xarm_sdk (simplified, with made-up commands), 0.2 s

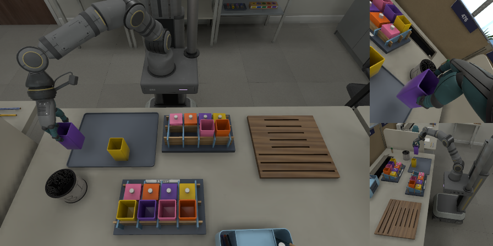R 546 -255 181, -1 1 -100, 100 1 -1, 29, tips 13 11 104, 13 67 105, 6 37 54. Base. Camera 856 127 694, -55 -1 -83, 0 100 -1
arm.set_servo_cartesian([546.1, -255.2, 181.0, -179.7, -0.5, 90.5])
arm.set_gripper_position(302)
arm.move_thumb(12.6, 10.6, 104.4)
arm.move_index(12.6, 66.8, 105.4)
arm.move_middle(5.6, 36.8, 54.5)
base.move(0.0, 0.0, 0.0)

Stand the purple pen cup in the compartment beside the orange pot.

arm.set_servo_cartesian([536.0, -197.0, 194.1, -179.7, -1.6, 90.5])
arm.set_gripper_position(145)
arm.move_thumb(13.8, 31.9, 100.5)
arm.move_index(15.0, 44.6, 100.3)
arm.move_middle(5.6, 37.3, 53.4)
base.move(-0.1, 0.0, 0.0)
